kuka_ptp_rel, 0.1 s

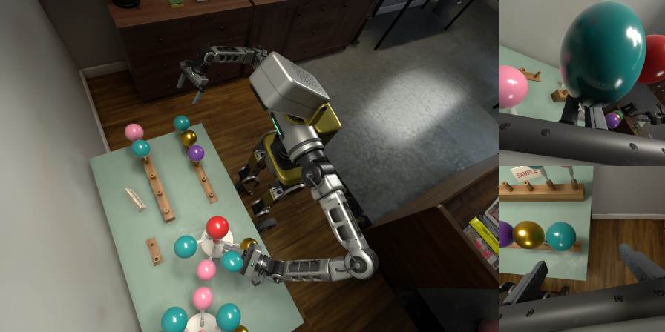R joints -38 57 48 126 78 -76 -11, 350 -407 259, 51 20 -84, 38 -93 1, 110. L joints 27 93 -75 108 47 46 57, 401 330 251, 75 -66 -6, -50 -62 61, 10. Torso joints 480. Base. Camera 508 417 1207, -29 -36 -89, -92 35 16

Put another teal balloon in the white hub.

L: PTP_REL {A1 -0.23, A2 -0.33, A3 -0.30, A4 -0.41, A5 0.37, A6 0.88, A7 -0.34}
L: GRIP(0.0)
